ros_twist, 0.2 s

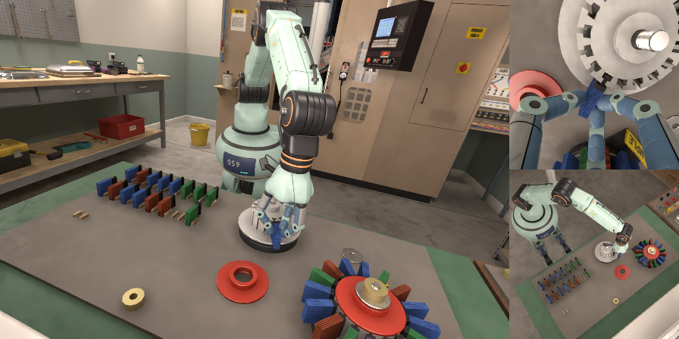R 520 287 880, -3 -4 -100, -41 91 -3, 11, tips 0 -18 146, 8 8 144, -7 8 145. Base. Camera 971 350 1208, -88 -26 -40, -33 94 11

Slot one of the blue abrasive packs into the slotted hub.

twist: {linear: {x: 0.000, y: 0.000, z: 0.000}, angular: {x: 0.00, y: 0.00, z: 0.00}}
gripper: {position: 0.014}
thumb: {thumb_x: 0.000, thumb_y: 0.000, thumb_z: 0.000}
index: {index_x: 0.000, index_y: 0.000, index_z: 0.000}
middle: {middle_x: 0.000, middle_y: 0.000, middle_z: 0.000}
cmd_vel: {linear: {x: 0.000, y: 0.000}, angular: {z: 0.00}}
